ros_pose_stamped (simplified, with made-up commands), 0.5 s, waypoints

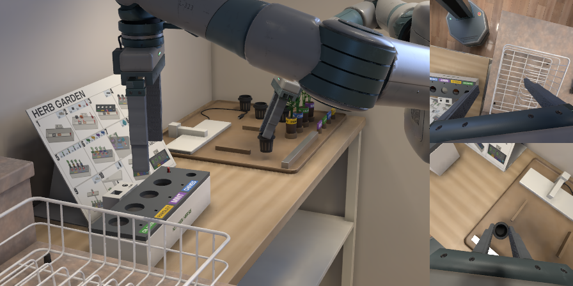R 435 -432 86, 37 6 -93, 17 -99 0, 41. L 623 398 332, 0 0 -100, 0 100 0, 128. Base. Camera 440 1409 697, 7 -94 -33, -100 -7 -2
right_pose: {position: {x: 0.4348, y: -0.4317, z: 0.0863}, orientation: {x: -0.978, y: -0.084, z: -0.190, w: 0.015}}
right_gripper: {position: 0.0408}
left_pose: {position: {x: 0.6231, y: 0.3980, z: 0.3324}, orientation: {x: 0.001, y: -1.000, z: -0.001, w: 0.001}}
left_gripper: {position: 0.1280}
base: {forward: 0.0000, left: 0.0000, turn_left: 0.000}

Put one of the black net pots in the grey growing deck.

right_pose: {position: {x: 0.5620, y: -0.2632, z: 0.1372}, orientation: {x: -0.976, y: -0.099, z: -0.191, w: 0.019}}
right_gripper: {position: 0.0376}
left_pose: {position: {x: 0.6241, y: 0.3986, z: 0.3316}, orientation: {x: 0.001, y: -1.000, z: 0.000, w: 0.001}}
base: {forward: 0.0000, left: 0.0001, turn_left: 0.000}
